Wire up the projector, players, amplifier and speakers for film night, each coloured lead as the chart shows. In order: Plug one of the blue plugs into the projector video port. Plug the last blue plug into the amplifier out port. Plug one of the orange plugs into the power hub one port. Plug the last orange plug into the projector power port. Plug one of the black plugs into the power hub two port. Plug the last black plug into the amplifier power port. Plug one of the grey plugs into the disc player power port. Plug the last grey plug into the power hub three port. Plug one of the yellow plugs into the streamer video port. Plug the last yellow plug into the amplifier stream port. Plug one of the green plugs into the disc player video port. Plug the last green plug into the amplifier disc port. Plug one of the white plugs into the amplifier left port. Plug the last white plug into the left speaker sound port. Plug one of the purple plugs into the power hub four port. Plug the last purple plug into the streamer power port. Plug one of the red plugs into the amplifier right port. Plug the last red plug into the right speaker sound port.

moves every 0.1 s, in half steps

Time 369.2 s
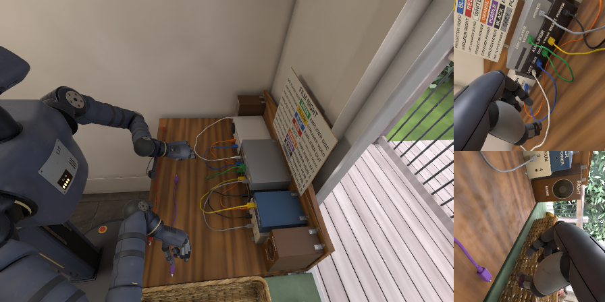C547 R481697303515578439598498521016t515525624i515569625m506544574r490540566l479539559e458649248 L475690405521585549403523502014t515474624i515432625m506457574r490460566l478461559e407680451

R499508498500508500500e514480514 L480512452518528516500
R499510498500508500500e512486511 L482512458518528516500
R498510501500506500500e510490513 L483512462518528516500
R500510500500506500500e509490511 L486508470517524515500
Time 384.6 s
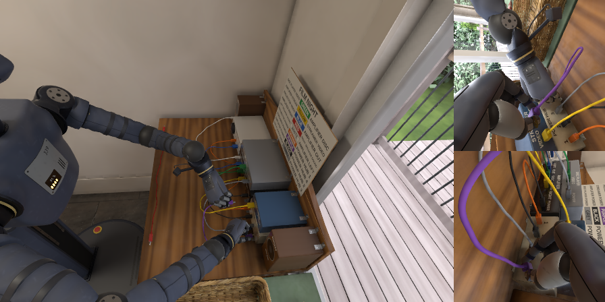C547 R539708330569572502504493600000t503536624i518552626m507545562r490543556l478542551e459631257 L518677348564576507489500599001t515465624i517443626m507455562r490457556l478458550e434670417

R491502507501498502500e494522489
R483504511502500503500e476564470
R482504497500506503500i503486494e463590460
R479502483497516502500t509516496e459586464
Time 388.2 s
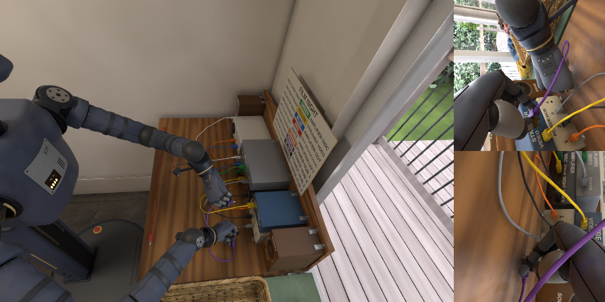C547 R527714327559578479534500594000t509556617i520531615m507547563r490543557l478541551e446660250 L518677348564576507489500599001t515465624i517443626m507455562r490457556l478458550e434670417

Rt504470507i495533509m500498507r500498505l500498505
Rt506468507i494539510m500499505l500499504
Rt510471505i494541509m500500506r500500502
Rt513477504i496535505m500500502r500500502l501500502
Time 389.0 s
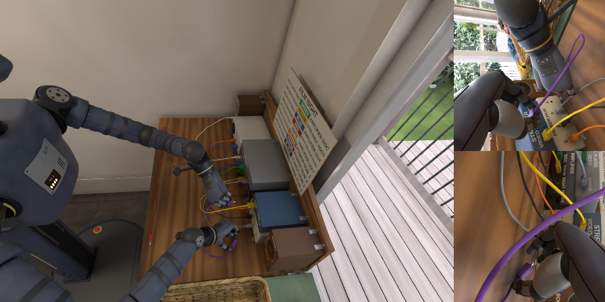C547 R527713327560577478534500594028t516514625i515572626m506543574r490541564l479539559e446660250 L518677348564576507489500599001t515465624i517443626m507455562r490457556l478458550e434670417

Rt508504501r500499501l500500501
R500506500t507506500r500499501
R500500500t507508500
R499490498t506509499
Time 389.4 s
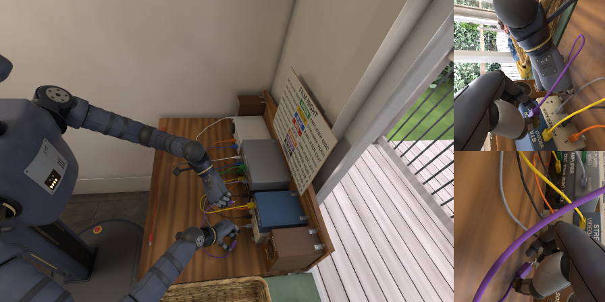C547 R527713326559577478534500594025t518516625i515569626m506544574r490540566l479539560e447659250 L518677348564576507489500599001t515465624i517443626m507455562r490457556l478458550e434670417

R495476497t505510499
R493466495t503508499
R492462493t497504500
R495468494t494500500
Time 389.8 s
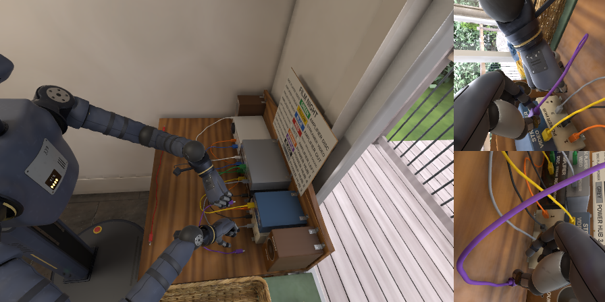C547 R526707325559578478534500594015t522526624i515569626m506544574r490540566l479539560e446657247 L518677348564576507489500599002t515465624i517443626m507455562r490457556l478458550e434670417

R498478497t494499500
R499488498t496499500
hold
hold
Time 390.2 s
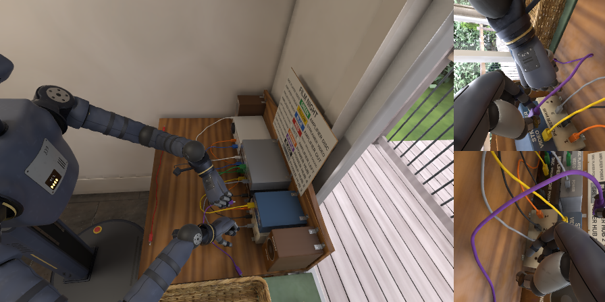C547 R525704325559578479534500594015t515526625i515569626m506544574r490540566l479539560e446655246 L519677348564576507489500599002t515465624i517443626m507455562r490457556l478458550e434670417

hold
hold
R500500497500504500500
R501498492500510500500
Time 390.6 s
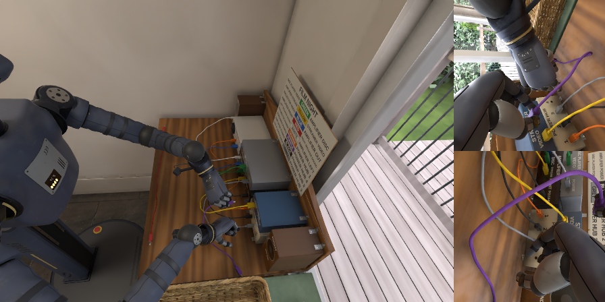C547 R525704325559578478535500594016t515526625i515569626m506544574r490540566l479539560e446655246 L518677348564576507489500599002t515465624i517443626m507455562r490457556l478458550e434670417

R505498483500518500500
R507496477502526499500
R509496467502532499500
R509496460500534500500 Lt501487496m500500501
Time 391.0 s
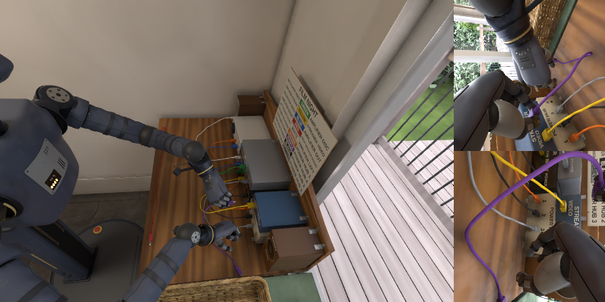C547 R526703319554578468551499586016t515526625i515569626m506544574r490540566l479539560e445658247 L518677348564576507489500599002t515465624i517443626m507455562r490457556l478458550e434670417

R512496454500534500500
R514496456502534499500e501502502
R514498456502534499500
R510498458499534498500
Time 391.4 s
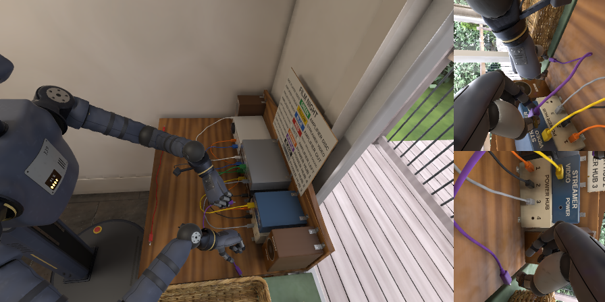C547 R529702309545578457571498570016t515526625i515569626m506544574r490540566l479539560e445659247 L518677348564576507489500599002t515465624i517443626m507455563r490457556l478458550e434670417

R509500467499530498500
R507500477500526500500
R505500483500518500500
R501502489500510500500
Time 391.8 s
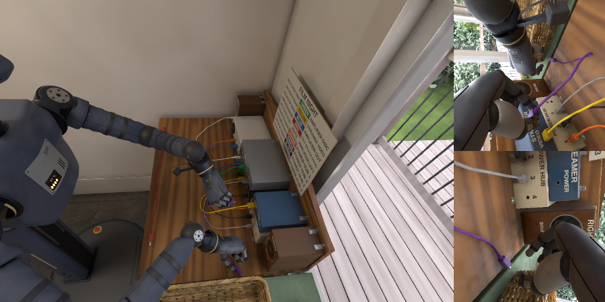C547 R530702303536578449583498555016t515526625i515569626m506544574r490540566l479539560e445660249 L518677348564576507489500599002t515465624i517443626m507455563r490457556l478458550e434670417

R501502494
hold
hold
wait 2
R501510502499496498500t500501500i500498500
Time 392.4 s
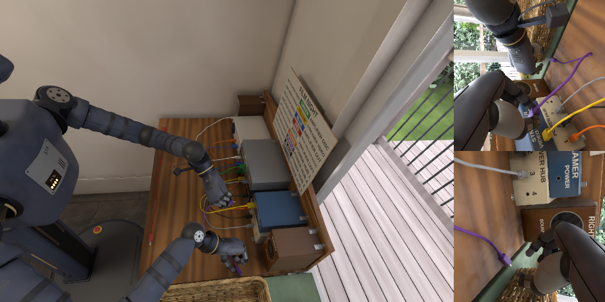C547 R530703302535578448584498554016t515526625i515569626m506544574r490540566l479539560e445660249 L518677348564576507489500599002t515465624i517443626m507455563r490457556l478458550e434670417

R503522500499492498500t500508498i501492498m500500499l500500499
R503536500500492500500t500503500i500497500m499500500l501500500
R504540499500494500500t501508498i501492498m500500499r500500499l500500499
R504538502t500498501i500502501m500500501r500500501l500500501
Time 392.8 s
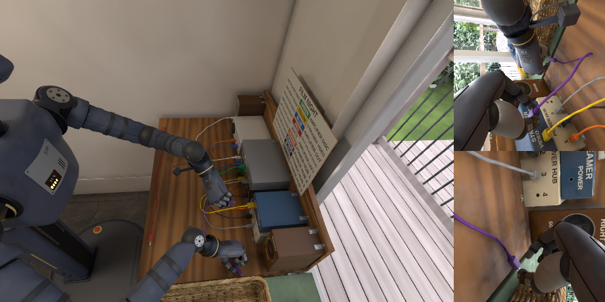C547 R531709302538578450581498558008t515531624i516564625m506544574r490540566l479539559e444663249 L518677348564576507489500599002t515465624i517443626m507455563r490457556l478458550e434670417

R502530503
R501520502i499504501r500500501
R499512498i499501500
R499506498
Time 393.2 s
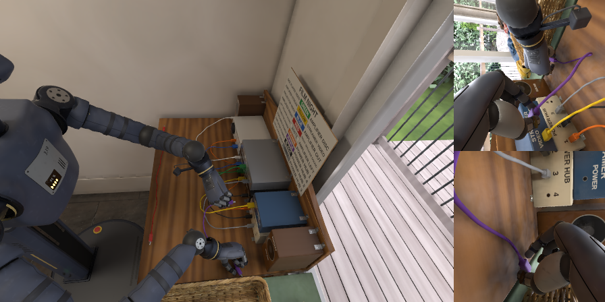C547 R532714303539577450581497559010t515529624i515565626m506544575r490540566l478539560e444664251 L518677348564576507489500599002t515465624i517443626m507455563r490457556l478458550e434670417

hold
hold
Rt501504500i500496500
Rt501505500i500495500 Lt503487496
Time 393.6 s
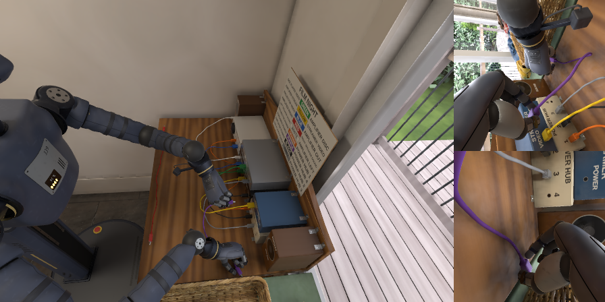C547 R531714303539577450581497559008t513530624i515564626m506544575r490540566l478539560e444665251 L518677348564576507489500599002t515465624i517443626m507455563r490457556l478458550e434670417

Ri501494500
Rt502505500i501494500
Rt501505500i501493500
Rt501505500i501492499
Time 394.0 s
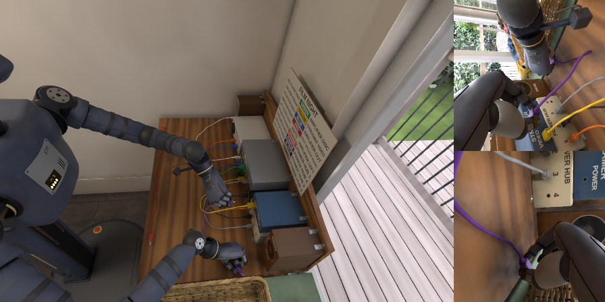C547 R532714303539577450581497559002t514535625i515560627m506544575r490540566l478539560e444665251 L518677348564576507489500599002t515465624i517443626m507455563r490457556l478458550e434670417

Rt501504499i501492498l500500499
R500504497t502514495i503483494m500500497r500500497l501500498
Rt504524490i505474488l501500497
Rt504527488i506472486m500500497r500500497
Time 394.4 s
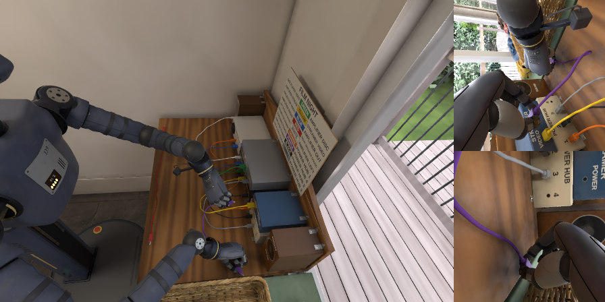C547 R532714303539577450581497559000t514536624i516558626m506544572r490540564l479539558e444665251 L518677348564576507489500599002t515465624i517443626m507455563r490457556l478458550e434670417

Rt504527488i506471486m500500497r500500497l501500497
Rm500500497r500500497
Rm500500497r500500497l500500498
Rm500500497r500500497l500500498
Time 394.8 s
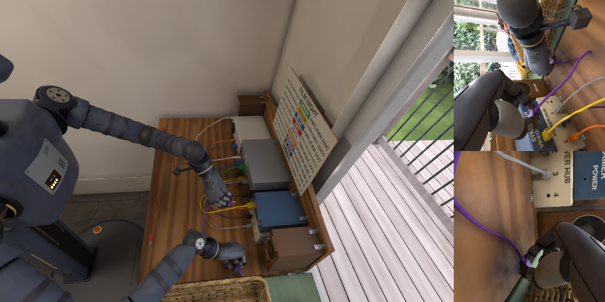C547 R532714303539577450581497559000t514537624i516558626m506544569r490540560l479539555e444665251 L518677348564576507489500599002t515465624i517443626m507455563r490457556l478458550e434670417

hold
Rm500500497r500501497l500501498
hold
R499500498m500500497l500501498
R499488498
R500472500500496500500m500501498r499501499l500501499
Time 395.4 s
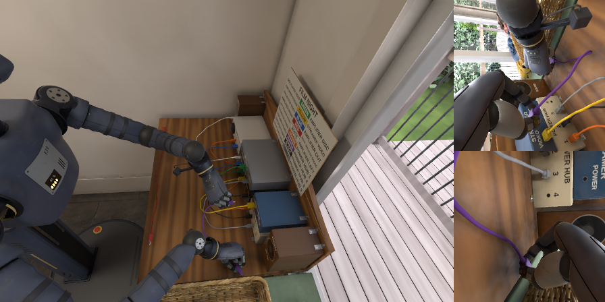C547 R531713303539577450581497559000t514537624i516558626m507544564r491541557l479541552e444664250 L518677348564576507489500599002t515465624i517443626m507455563r490457556l478458550e434670417

R501444504500486500500t502519493i504478491m500501498l500501499e507466477
R500426510500476500500t502512496i503485495
R504422515502470499500t502514495i503484494r500502499
R506432521502466499500t502513496i502485495
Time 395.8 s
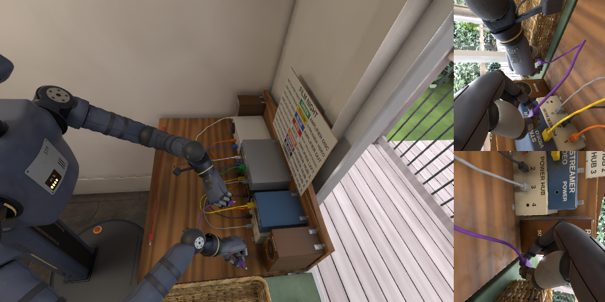C547 R532700305546577457571497570001t514536624i517559626m507545562r490542556l478542551e445657245 L518677348564576507489500599002t515465624i517443626m507455563r490457556l478458550e434670417

R511444527502464499500 L500500500502502499500
R512458531502464499500
R512472534500466500500t502515495i501484494 L498500501500500500500
R511482537500466500500t503515495 L498500501
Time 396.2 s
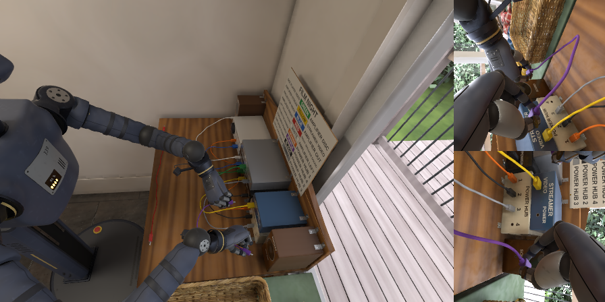C547 R535690312557577471550496586001t514536624i517558626m507545562r490543556l478542551e447650243 L518677348565576507490500600002t515465624i517443626m507455563r490457556l478458550e434670417

R511492540503464500500t503514496i501485495
R510502538503464500500t503515495i503484494
R509512537502464499500i503484494
R507520535502464499500t502518494i503481493
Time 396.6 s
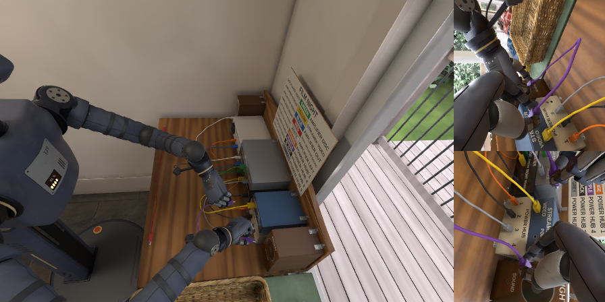C547 R538690321562577487526495597001t515536625i517558626m507545562r490543556l478542551e449647245 L518677348564576507490500599002t515465624i517443626m507455563r490457556l478458550e434670417

R502528532502466499500t502515494i501484494
R500534528502466499500t502515495
R496544521502464499500t502514495i502486495
R492550516502466499500e499528518
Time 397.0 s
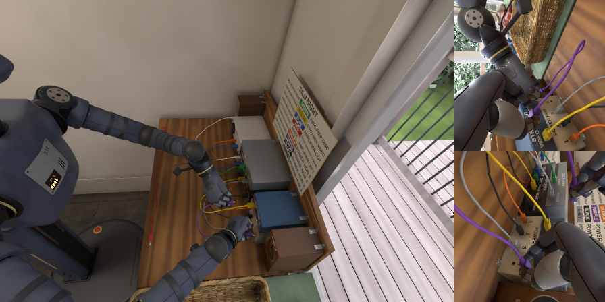C547 R538698327564577504500494600001t515536624i516558626m507545562r490543556l478542551e451648249 L518677348564576507490500599002t515465624i517443626m507455563r490457556l478458550e434670417

R489552512502474499500t503515495i503484494e495534517
R488548507502482499500t502514496i502486495e493534513
R501532504
R515510503
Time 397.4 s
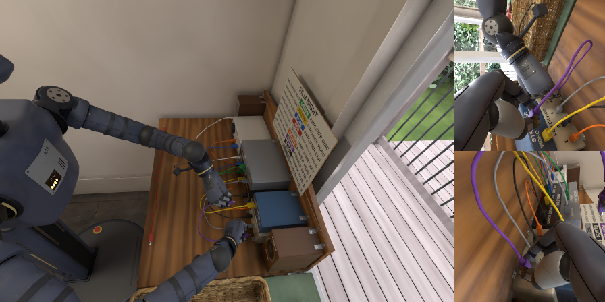C547 R537707329563576514486493599001t515535625i516558626m507545562r490543556l478542551e450655253 L518677348564576507490500599002t515465624i517443626m507455563r490457556l478458550e434670417

hold
R504498502
hold
hold
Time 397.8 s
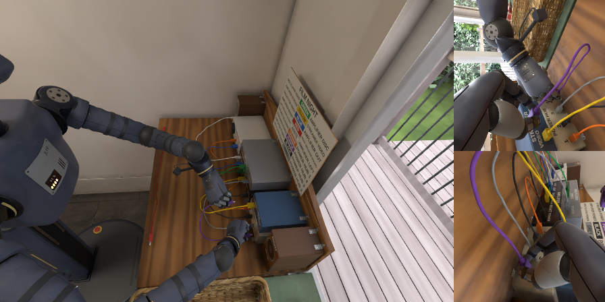C547 R538707330563576514486493599001t515535625i516558626m507545562r490543556l478542551e451655254 L518677348564576507490500599002t515465624i517443626m507455563r490457556l478458550e434670417

R504498499500502503500
R509498498498504507500
R510498500498504507500
R508500501499502506500
